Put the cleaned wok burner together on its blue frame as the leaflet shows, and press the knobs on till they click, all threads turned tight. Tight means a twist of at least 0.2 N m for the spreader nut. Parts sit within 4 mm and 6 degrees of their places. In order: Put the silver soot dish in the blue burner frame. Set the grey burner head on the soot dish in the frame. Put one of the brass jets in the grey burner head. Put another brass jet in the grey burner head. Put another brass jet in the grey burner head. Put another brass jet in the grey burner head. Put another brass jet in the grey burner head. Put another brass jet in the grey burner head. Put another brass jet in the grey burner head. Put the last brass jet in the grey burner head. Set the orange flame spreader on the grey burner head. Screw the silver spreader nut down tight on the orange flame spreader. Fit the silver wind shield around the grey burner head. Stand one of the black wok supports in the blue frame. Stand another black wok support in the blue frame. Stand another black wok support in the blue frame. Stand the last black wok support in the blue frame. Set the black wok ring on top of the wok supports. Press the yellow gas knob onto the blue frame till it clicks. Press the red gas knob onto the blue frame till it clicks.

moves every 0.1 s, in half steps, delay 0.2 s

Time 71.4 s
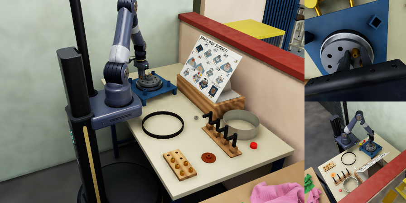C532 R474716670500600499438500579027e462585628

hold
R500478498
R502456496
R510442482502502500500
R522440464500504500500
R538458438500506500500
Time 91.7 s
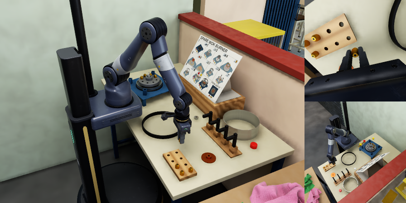C532 R527722518500600499471501596019e495588542

R479482608502486500500
R477482608502484500500
R475482606500484500500
R473482606500486500500
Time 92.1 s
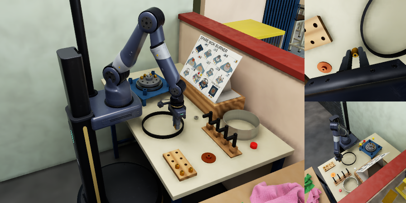C532 R522718542500600500461500592019e493581556

R473482608502486500500
R471482606502486500500
R469482606502486500500
R467482606502486500500
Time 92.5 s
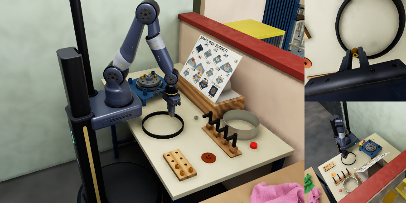C532 R517715565500600499451501587019e488576571

R467482604502486502500
R465482604502484502500
R463482604502484500500
R461482604502486500500
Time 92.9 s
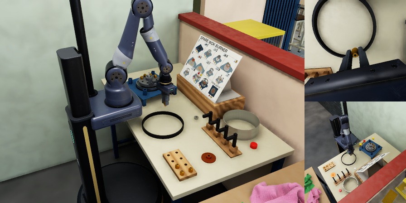C532 R508710590500600499440501580019e480573583

R461482602502486500500
R459482602502486500500
R457482602502486502500
R455482602502486502500
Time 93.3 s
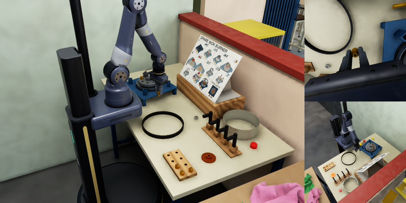C532 R499707612501600499431501573019e471572593

R455482602502486502500
R453484600502486502500
R451484600502486502500
R451488600502486500500
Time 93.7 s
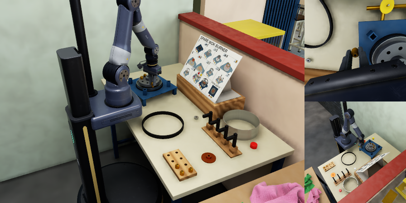C532 R490703631500600499425501566019e465572600

R453494598502486500500
R458512590502486502500
R464528576502488502500
R478538548
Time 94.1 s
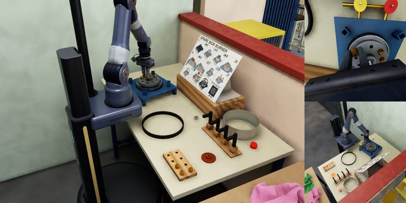C532 R479703655500600500417500556019e461575610

R492536518
R500522502
R502506498500498500500
hold
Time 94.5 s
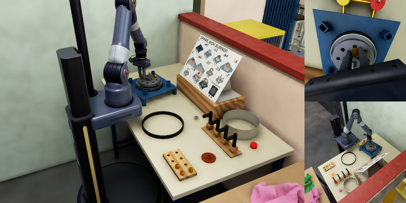C532 R476709661500600500416500554019e462579619

R500498500500500500500
hold
R502504496
R502510496
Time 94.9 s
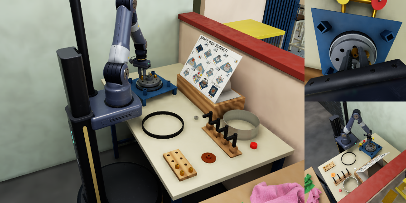C532 R476710661500600500415500553019e462580619

R502512496
R500512496
R500512496
R500512498
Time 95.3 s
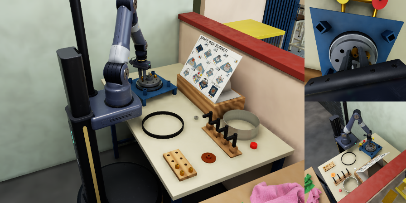C532 R476712661500600500416500553019e462581621

R500512498
R500510498
hold
R500500498
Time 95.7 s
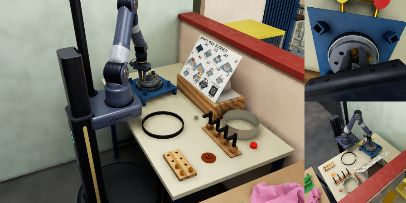C532 R476715661500600500415500553019e463582623

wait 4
R500498496
hold
hold
hold
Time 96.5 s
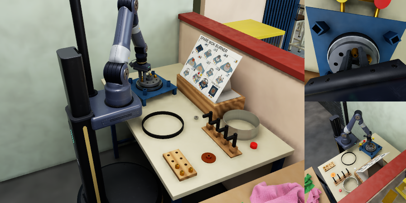C532 R476715660500600500415500553019e463582623

R502500496500500500510
R500500496500500500508
hold
R500498498
hold
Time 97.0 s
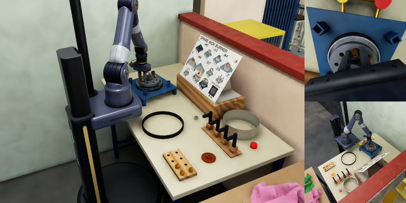C532 R476716660500600500416500553027e463582623

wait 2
R500480498
R502460496
R508444486500504500500
R518442472500508500500
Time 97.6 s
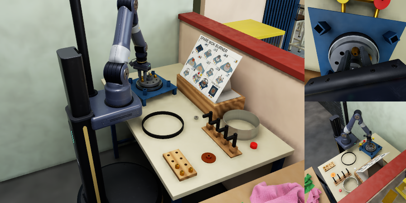C532 R476710660500600500416500554027e462580620

R538458448500516500500
R554478426500524500500
R562494412500526500500
R564504410498528500500
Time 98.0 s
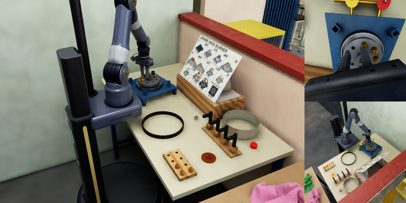C532 R484702650500600500422500563027e463574608

R560510412498528500500
R560514408500528500500
R556514408500526498500
R554514406498528498500
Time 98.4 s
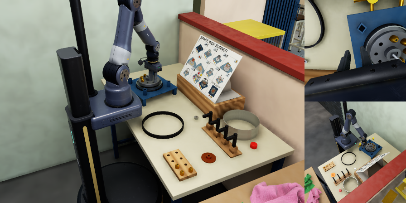C532 R499705628499600501439499579027e469573600

R548514404498528500500
R544516404500528500500
R541516400500530498500
R537516398498530498500
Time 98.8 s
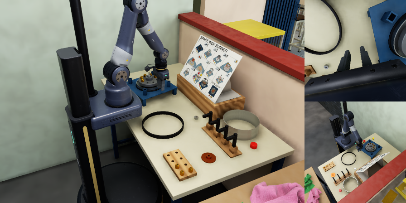C532 R508707611499600501455499589027e477573592

R529516398498530500500
R525516396498530500503
R521516394498530498500
R515516394498530498500
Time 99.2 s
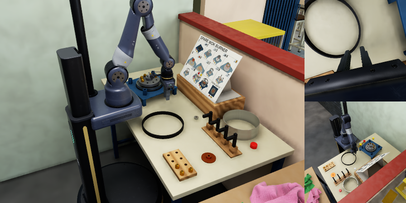C532 R515711586499600501479499598030e484575582

R513516394498528500500
R511514392498526500500
R509514390498526500500
R509514392498524500500
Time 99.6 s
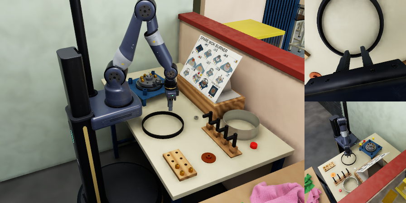C532 R518714563500600501499499600030e489577569

R509514392498524500500
R507514392498522500500
R505512392498522500500
R505512394498522500500
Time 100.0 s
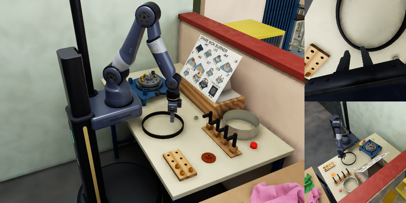C532 R519717542500600501515499599030e491580554

R505512392498522500500
R503512392498520500500
R503512392498520500500
R503512394498520500500
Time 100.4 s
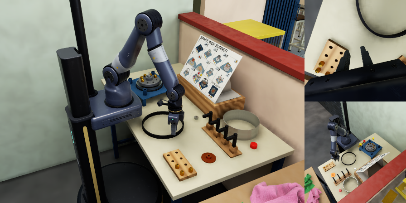C532 R520719519500600501531500595030e491585541

R503512394498520500500
R501514396500520500500
R501516404500520500500
R500516414498516500500
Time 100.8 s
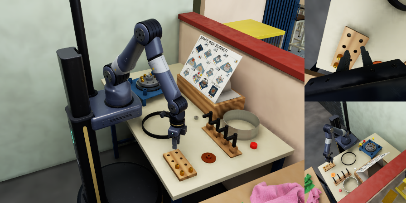C532 R521722493500600501546499589030e490593528

R500518436498512500500
R500516462498508500500
R500510484
hold
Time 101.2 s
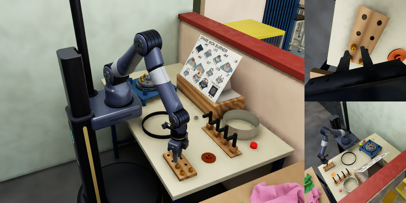C532 R521726481500600501553500585030e490599519

hold
R500498502
hold
hold
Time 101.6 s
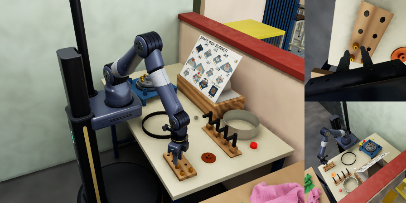C532 R521726480500600500553500585030e490600519

R500498502
R500498504
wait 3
R498512502
R498526502
R500534500
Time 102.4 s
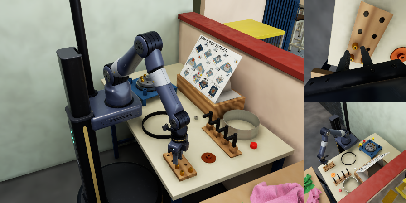C532 R521726481500600500553500585030e491600519

R500534500
R498530502
R498524502
R500512502
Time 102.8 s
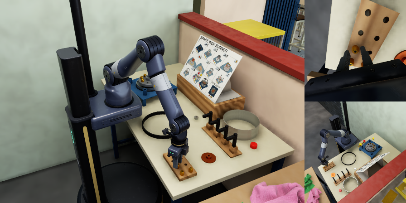C532 R521734481500600500553500585030e493605516

hold
hold
R498498502500500500470
hold
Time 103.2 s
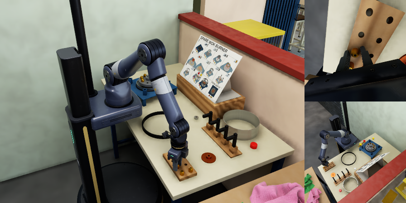C532 R521736481500600500553500585030e493606515

hold
hold
R500500500
hold
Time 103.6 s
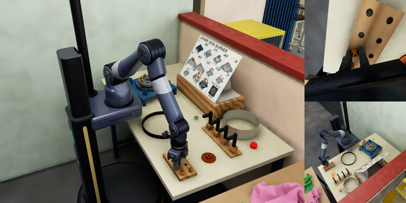C532 R521736481500600500553500585019e493606515

hold
R500480502
R500460506
R496452534
R492456564
R490464588
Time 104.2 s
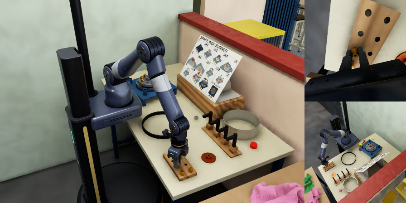C532 R521731482500600500553500585019e492601519

R487472604
R487478610
R487480608
R487482610
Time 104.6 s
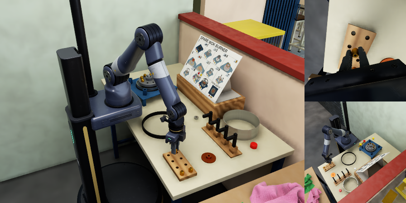C532 R519724502500600499553501584019e491590531

R487482608
R487482608
R487482610
R487482608
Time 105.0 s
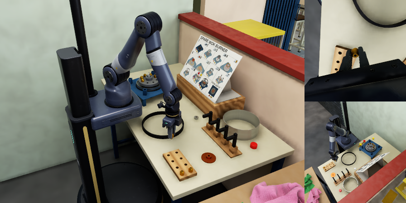C532 R516720526500600500554501584019e490583545

R487482610
R487482610
R489482610
R489482610
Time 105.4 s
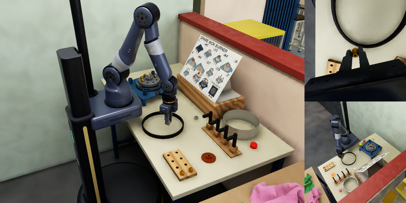C532 R513717549500600499553501584019e488578560

R487482608
R487482608
R489482608
R489482610
